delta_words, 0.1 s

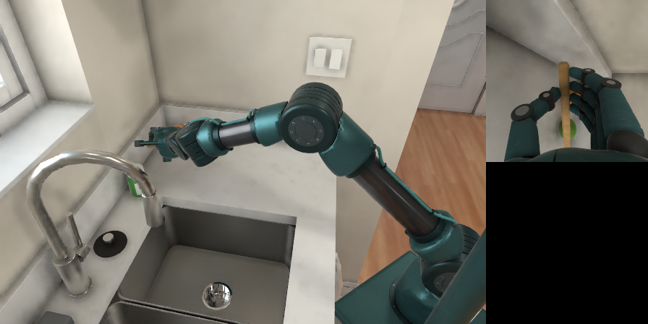R -261 648 904, -46 53 71, -5 -82 58, 10, tips 0 -18 144, 35 10 146, 12 10 146, -12 10 146, -35 10 146. Camera 1643, -1 63 78, 100 1 0

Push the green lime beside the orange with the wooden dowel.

R right 9 up 3 near 19 tipnear 1 close 10t500521491i500488495m500490496r500492496l500490496
